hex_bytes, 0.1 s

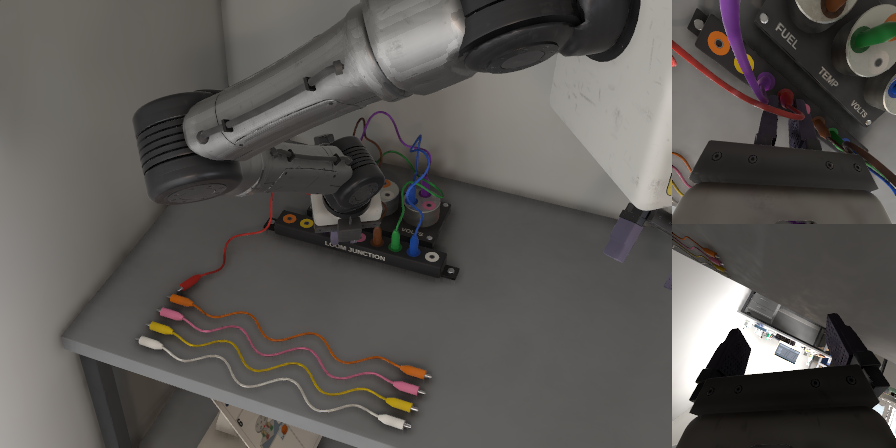R 398 844 863, -48 71 -52, 85 52 -7, 94. L 7 941 1045, -5 93 37, 99 0 14, 17. Base. Camera 1827, 0 66 75, 100 0 0

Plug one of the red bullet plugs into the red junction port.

8008008008008008000007FB7F379B7FB7F280ED1D800800800
